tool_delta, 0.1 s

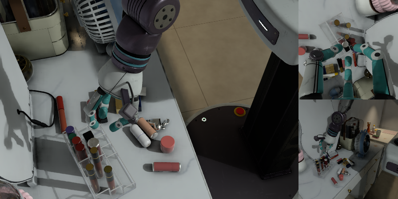R -84 535 353, -37 89 -28, -88 -23 42, 25, tips 0 -19 123, 16 9 123, -17 10 123. Camera 723, 0 80 60, 100 1 0

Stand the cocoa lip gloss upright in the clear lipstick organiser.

R485491476502497500501t500500500i500500500m500500500
